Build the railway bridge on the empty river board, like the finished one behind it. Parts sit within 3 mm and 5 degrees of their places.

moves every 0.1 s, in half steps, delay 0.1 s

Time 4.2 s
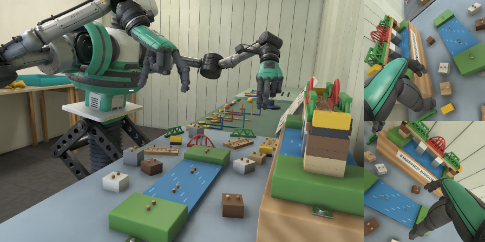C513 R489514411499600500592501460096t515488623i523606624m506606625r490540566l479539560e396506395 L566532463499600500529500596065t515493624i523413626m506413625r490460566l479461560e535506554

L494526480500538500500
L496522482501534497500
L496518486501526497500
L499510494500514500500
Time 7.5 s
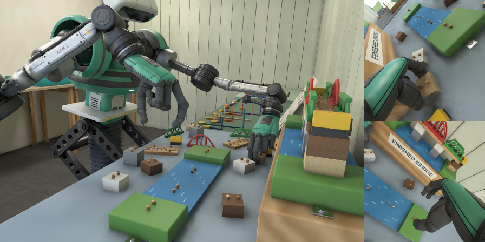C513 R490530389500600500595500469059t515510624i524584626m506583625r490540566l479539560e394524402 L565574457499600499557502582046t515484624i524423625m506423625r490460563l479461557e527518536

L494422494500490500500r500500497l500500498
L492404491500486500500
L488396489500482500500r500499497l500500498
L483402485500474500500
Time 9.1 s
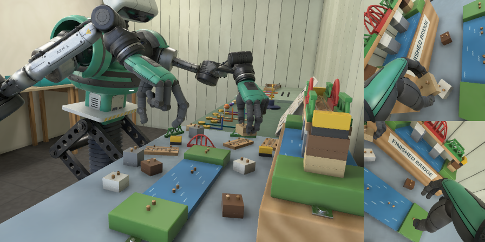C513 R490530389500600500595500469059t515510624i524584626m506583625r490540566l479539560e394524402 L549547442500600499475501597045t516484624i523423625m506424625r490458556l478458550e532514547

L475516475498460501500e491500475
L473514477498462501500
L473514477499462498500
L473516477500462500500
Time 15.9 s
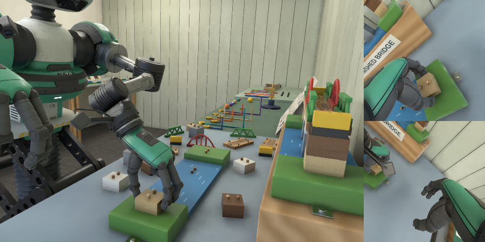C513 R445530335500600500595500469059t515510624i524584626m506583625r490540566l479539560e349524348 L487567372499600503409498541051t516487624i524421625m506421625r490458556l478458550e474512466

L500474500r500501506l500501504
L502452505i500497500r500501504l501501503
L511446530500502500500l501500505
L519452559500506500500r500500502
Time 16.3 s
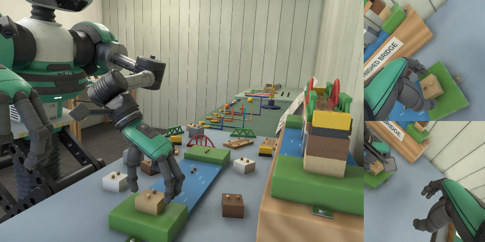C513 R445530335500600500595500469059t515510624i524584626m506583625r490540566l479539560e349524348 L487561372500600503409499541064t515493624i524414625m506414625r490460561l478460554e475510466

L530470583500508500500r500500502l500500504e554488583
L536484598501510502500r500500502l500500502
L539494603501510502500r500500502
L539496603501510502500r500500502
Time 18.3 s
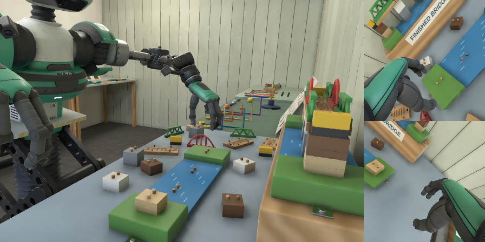C513 R445530335500600500595500469059t515510624i524584626m506583625r490540566l479539560e349524348 L519550461501600500425501566065t516494624i524413625m506413625r490460566l479461559e475500559

hold
R503500503
R508500508502498499500
R517500514504494498500e514506496
R528498523503490497500e524510496
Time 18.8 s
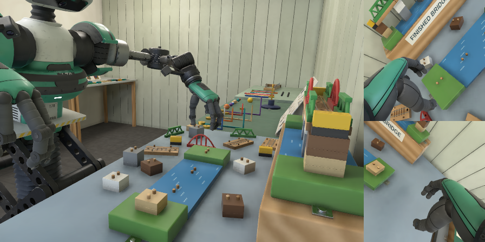C513 R446530336500600501595500469059t515510624i524584626m506583625r490540566l479539560e349523348 L519550461501600500425500566065t516494624i524413625m506413625r490460566l479461559e475500559

R536498532505488496500e532508493
R542496541505486496500e535504491
R547496547505484498500e543502488
R551490552505482496500e547498488
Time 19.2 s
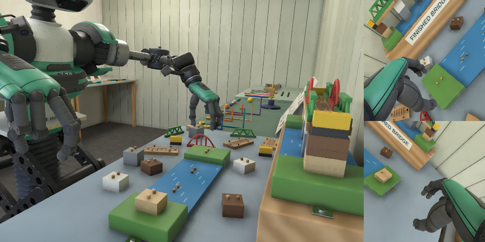C513 R453530342502600504597499478059t515510624i524584626m506583625r490540566l479539560e356525346 L519550461500600500425500566065t516494624i524413625m506413625r490460566l479461559e475500558

R552490558503480497500e549496487
R551488561503480497500e552492488
R548488560501480497500e552488488
R544486559499480498500e549482487
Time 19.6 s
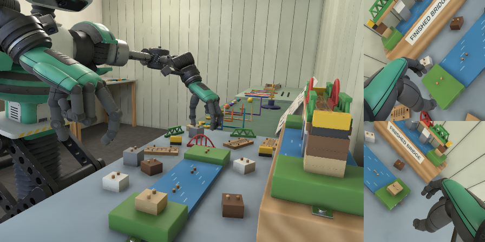C513 R464528354503600506600498492059t515510624i524584626m506583625r490540566l479539560e366523343 L519550461501600500425500566065t516494624i524413625m506413625r490460566l479461559e475500558

R538486556497482499500e547478488
R532488549496484500500e542476490
R527490543496486502500e535474491
R521492537495488502500e530474493
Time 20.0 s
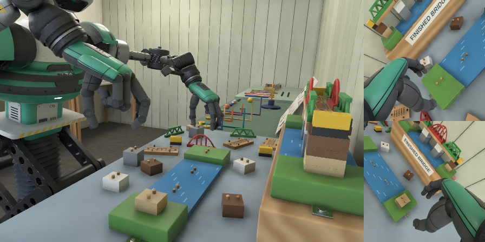C513 R472526366502600504600498505059t515510624i524584626m506583625r490540566l479539560e376519341 L519550461501600500425500566065t516494624i524413625m506413625r490460566l479461559e475500558

R516494530494490501500e524476494
R511494521496492500500e515480495
R508496514498496501500e512488497
Re506492499
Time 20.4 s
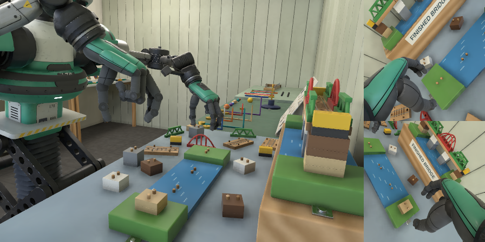C513 R476525372500600500599500513059t515510624i524584626m506583625r490540566l479539560e382514340 L519550461500600500425500566065t516494624i524413625m506413625r490460566l479461559e475500558

R501500502500498500500
hold
hold
hold
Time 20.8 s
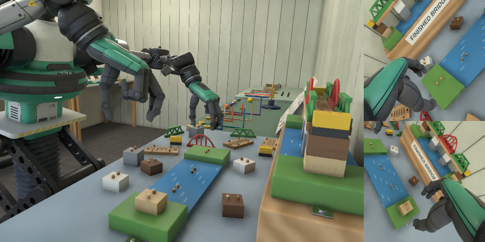C513 R477524373500600500599500514059t515510624i524584626m506583625r490540566l479539560e383513340 L519550461500600500425500566065t516494624i524413625m506413625r490460566l479461559e475500558

hold
R498498501
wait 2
R499500503 L499500503500498500500
R496510521500492500500 L499502518500490500500
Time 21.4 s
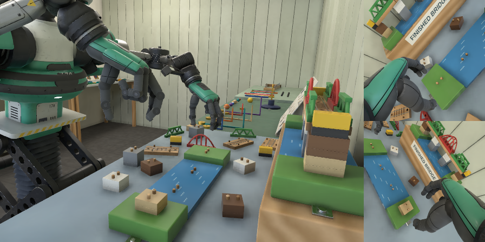C513 R477524373500600500599500514059t515510624i524584626m506583625r490540566l479539560e383513339 L519550461500600500425500566065t516494624i524413625m506413625r490460566l479461559e475500558

R493520543500482500500 L498504536500482500500
R490532566500474500500 L497504554500472500500
R488538582500468500500 L499506566500464500500
R487542589500464500500 L498508571498462501500
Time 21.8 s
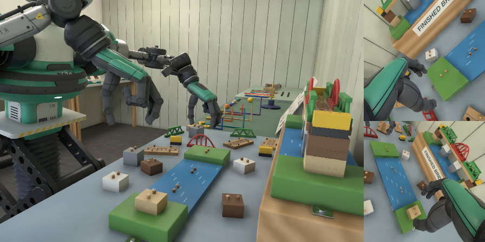C513 R475529383500600500596500528059t515510624i524584626m506583625r490540566l479539560e383515340 L518551470501600500415500553065t516494624i524413625m506413625r490460566l479461559e471499563

R487542589500464500500 L498508571500462500500
R487542589500464500500 L497508569501462502500
R486542587500464500500 L497508569501462502500
R486542587500464500500 L500508570500462500500
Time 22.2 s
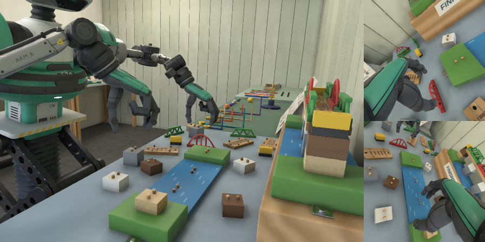C513 R472538402500600500585500553059t515510624i524584626m506583625r490540566l479539560e388521343 L518553485500600500404500527065t516494624i524413625m506413625r490460566l479461559e463497570

R487542589500464500500 L498508571500462500500
R487542589500464500500 L498508571500462500500
R487542589500464500500 L498508571500462500500
R486542587502464499500 L498508571501462502500
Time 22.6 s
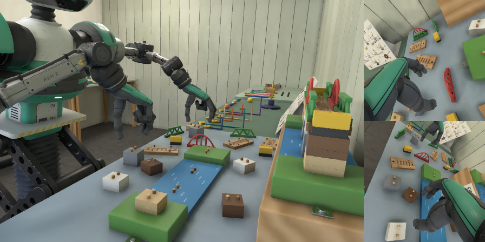C513 R469548421500600499568501573059t515510624i524584626m506583625r490540566l479539560e395528349 L518554500501600499400501499065t516494624i524413625m506413625r490460566l479461559e455494575

R486542587502464499500 L497508569501462502500
R486542587500466500500 L498508571500462500500
R488540582500468500500 L498508571500462500500e474494511
R490532566500474500500 L498508571503462501500e475500513
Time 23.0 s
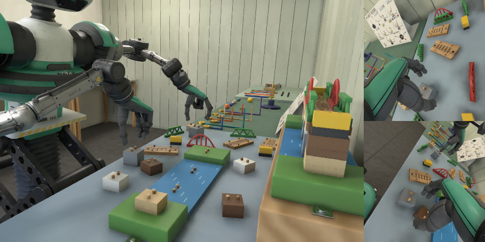C513 R466557440500600499547501588059t515510624i524584626m506583625r490540566l479539560e404535357 L517556515500600499404500471065t516494624i524413625m506413625r490460566l479461559e449491578

R491522545502480499500 L497508569502462499500e479498507
R497510523 L497508569500462500500
L497510569500462500500
R500498500500500500500 L498514571500462500500
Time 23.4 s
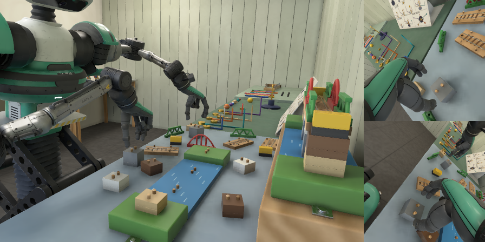C513 R465561448500600500536500593059t515510624i524584626m506583625r490540566l479539560e409538362 L517558530500600500416500445065t516494624i524413625m506413625r490460566l479461559e444490580

L498518571501462502500
L497522569501464502500
L498526564500464500500
L497522554502470499500
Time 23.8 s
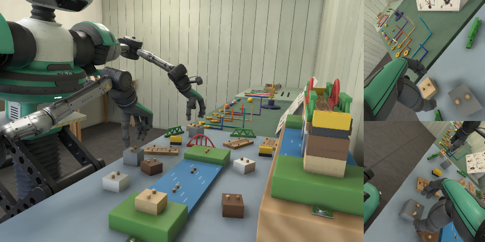C513 R465561448500600500536500593059t515510624i524584626m506583625r490540566l479539560e409538362 L516562544500600500434500424065t516494624i524413625m506413625r490460566l479461559e441488581

L497516538502480499500
L500508520500490500500
hold
L500500500
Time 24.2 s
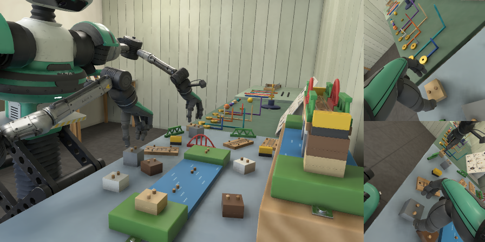C513 R465561448500600500536500593059t515510624i524584626m506583625r490540566l479539560e409538362 L516565551500600500445500416065t516494624i524413625m506413625r490460566l479461559e440488581

hold
R499504498t500503500i500498500m500497500
R497522499i500499500m500499500
R497542497500498500500t500507500i500497500m500497500r500500499l500500498
R497546497t500503500i500497500r499500500l500500499
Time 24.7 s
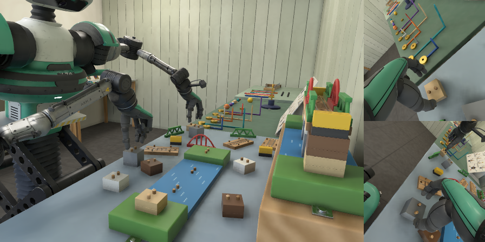C513 R465564448500600500536500593055t515512624i524583626m506582625r490540566l479539560e408538362 L516565551500600500445500417065t516494624i524413625m506413625r490460566l479461559e440488581

R497540499t500504500m500497500
R500524500t500501500i500498500r500500501l500500501
R500510500t500504500i500495500m500495500
Rt500504500i500495500m500495500
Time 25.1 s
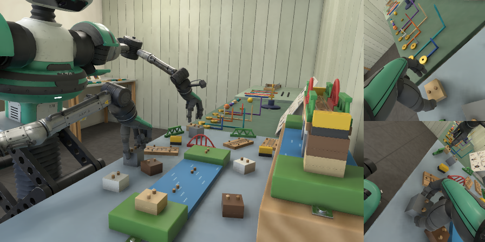C513 R464571448500600500535500594048t515516624i524579626m506579625r490540566l478539559e405540363 L516565551500600500445500417065t516494624i524413625m506413625r490460566l479461559e440488581

Rt500504500i500494500m500495500
Rt499500500i500494500m500499500
Rt500502500i500499500m500499500
Rt501508499i499498499m500497499r500500498l501500499
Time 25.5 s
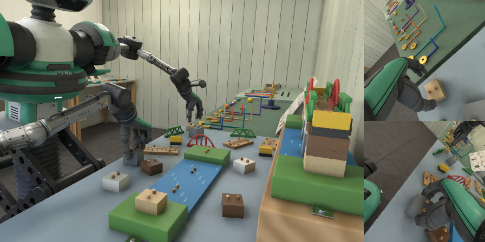C513 R464571448500600500535500594042t515517625i524574626m506575626r490540566l478539560e405540363 L516565551500600500445500417065t516494624i524413625m506413625r490460566l479461559e440488581

Rt501514498i499496499m500494498r500500497l501500497
Ri499494499r500500497
R500496500t501514497i500492499m500493498r500500497l501500497
R500480500r500500497
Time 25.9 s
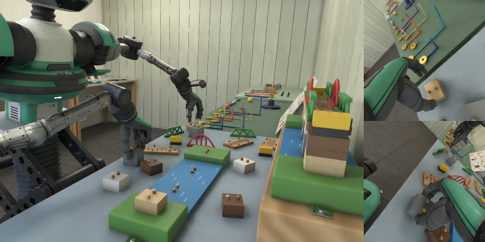C513 R464571448500600500535500594040t515520625i523574625m506574625r490540563l479539557e405540363 L516565551500600500445500417065t516494624i524413625m506413625r490460566l479461559e440488581

R503462497r500500497l500500498
R511446484r500500497l500500498
R521438469500502500500
R537452445r500501497l500501498
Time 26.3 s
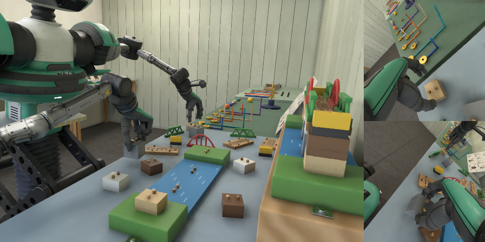C513 R466562445500600500535500594039t515520624i524574626m506574625r490540560l479539554e407538362 L516565551500600500445500417065t516494624i524413625m506413625r490460566l479461559e440488581

R552472425500502500500
R559488415500504500500
R559498415r499501499l500501499
R560504417500502500500
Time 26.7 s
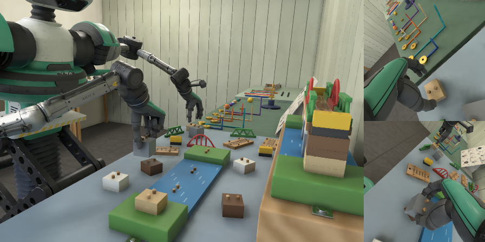C513 R477557430500600500537500593039t515520624i524574626m506574625r490541557l479540553e407533358 L516565551500600500445500417065t516494624i524413625m506413625r490460566l479461559e440488581

R559504415498504501500
R559506415r500501499l500501499
R557506416500502500500
R554506424499502498500
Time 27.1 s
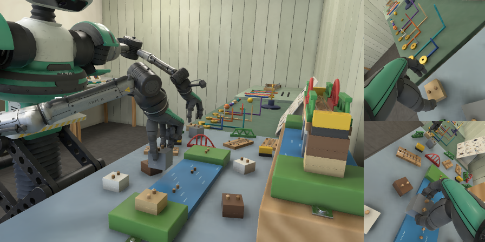C513 R490558412500600500539500592039t515520624i524574626m506574625r490542556l478542551e409530356 L516565551500600500445500417065t516494624i524413625m506413625r490460566l479461559e440488581

R545508434499504498500
R531516456
R516522478
R507516490
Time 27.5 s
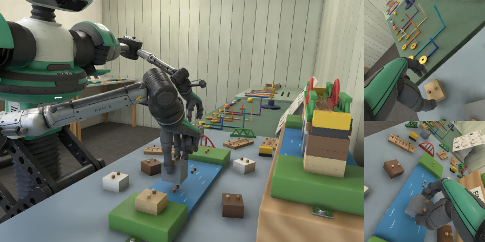C513 R498561400500600500540500591039t515520624i524574626m506574625r490542556l478542551e412528357 L516565551500600500445500417065t516494624i524413625m506413625r490460566l479461559e440488581

hold
hold
hold
R498504501
R498510501
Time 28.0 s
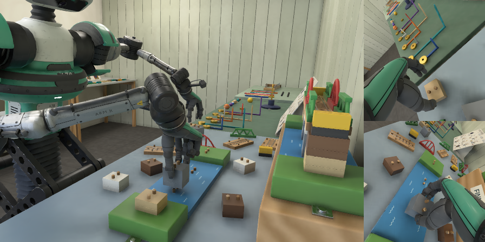C513 R499563399500600500541500591039t515520624i524574626m506574625r490542556l478542551e412528357 L516565551500600500445500417065t516494624i524413625m506413625r490460566l479461559e440488581

R498514501e496500495
R500514500
R500514500
R500512500
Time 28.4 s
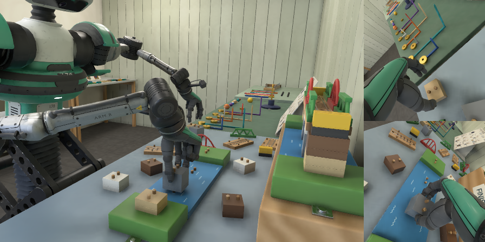C513 R498566399500600500541500591039t515520624i524574626m506574625r490542556l478542551e411529357 L516565551500600500445500417065t516494624i524413625m506413625r490460566l479461559e440488581

hold
R500502500
hold
hold
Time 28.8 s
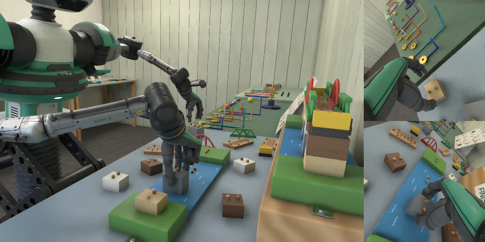C513 R498567399500600500541500591039t515520624i524574626m506574625r490542556l478542551e411529357 L516565551500600500445500417065t516494624i524413625m506413625r490460566l479461559e440488581

R498498501t501510498i499495499m500495499r500501500 L496518495501500502500t499497500i500503500m500503500
Rt500503500i500498500m500498500 L494538492t500497500i500501500m500501500
R500498500t500499500i500501500m500501500r500499500 L495544493t500492500i500503500m500503500r500500498l500500499
Rt500499500m500501500r500499500 L499538498t500496500i500504500m500504500r500499500l501500500
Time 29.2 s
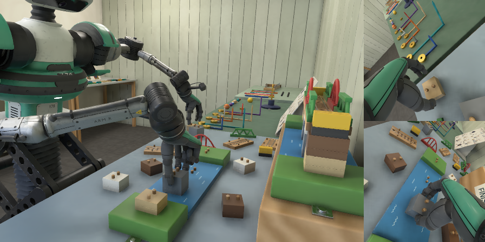C513 R498567399500600500541500591040t515519624i524574626m506574625r490543556l478542551e411529357 L516569550499600500445500417062t515492624i524415625m506415625r490460566l479461559e442489580

Rt500499500i500502500m500502500 L500522500t500496500i500505500m500505500r500500501
R499498498t500498500i500503500m500503500 Lt500496500i500505500m500505500r500500501l500500501
Rt500495500i500506500m500506500r500500501l500499501 L498500501i500505500m500505500
R499494498t500493500i500508500m500507500r500498503l500500503 Lt500496500i500505500m500505500
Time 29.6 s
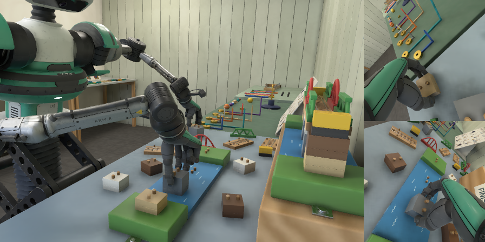C513 R498567399500600500541500591044t515517624i524576626m506576625r490542556l478542551e411529357 L516575550499600500445500417052t515487624i524419625m506419625r490460566l479461559e444490580

R498476501r500499506l500499504 L500500500t500501500i500505500m500502500
R496456502i500503500l501497504 Lt500496500i500501500
R480446504r500500503l501498504 Lt500490499i500502500m500503499r500500497l501500498
R458446510r500500502l501499504 Lt501485498i499504499m500505498
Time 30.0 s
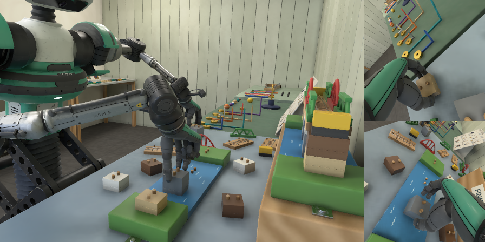C513 R498563399500600500541500591058t515510624i524584626m506584625r490540562l478540555e411528356 L515575550499600500445500417048t515486625i524424626m506423626r490460566l478461560e444490580

R433470516r500500502 Lt501487498i499505499m500506498r500500497l501500497
R416496522500498500500r500500502 L498496501t501486498i499508499m500508499r500500497
R406516524r500500502l500500501 L499480498t501487498r500500497l501500498
R405524522r500500502 L500460496500502500500r500500497l500500498
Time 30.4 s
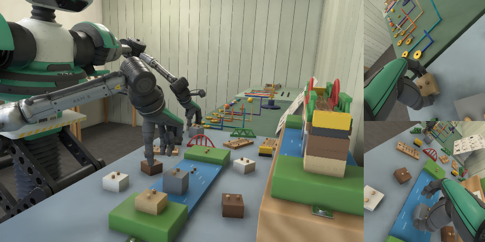C513 R485556402501600500540500592059t515510624i524584626m506584625r490540564l479539559e402528351 L515575550499600500445500417046t515483624i523423625m507423625r490460562l479461557e444490580

R409530521 L501442482500508500500r500500497l500500498
R415532520e428492479 L503430468500514500500
R433526516501498502500 L504436446500522500500i500507499r500499497l500499498
R455516511 L506452425500530500500
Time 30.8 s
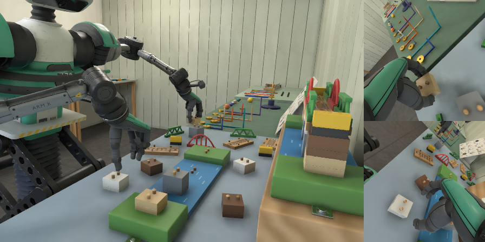C513 R468561406501600500540500592059t515510624i524584626m506584625r490540566l479539560e386528346 L516565548499600500442500419045t515484624i523424626m507423626r490460559l479460554e441488581

R476508506 L508472414500536500500
L507486412500536500500m499507498r500499499l500499498
L507494412500536500500
L507498412500536500500
